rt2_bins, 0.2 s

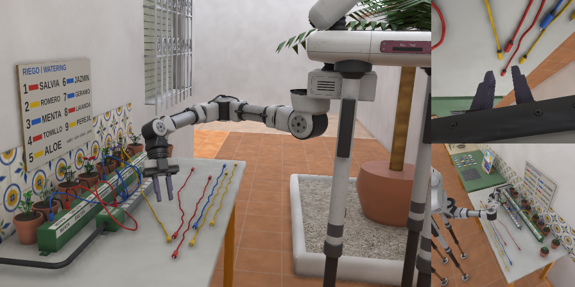R 631 297 115, -35 39 -85, -76 -65 1, 26. Base. Camera 89 1435 592, 31 -92 -23, -95 -32 2

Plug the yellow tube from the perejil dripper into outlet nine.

0 119 139 105 146 143 110 194 128 128 128
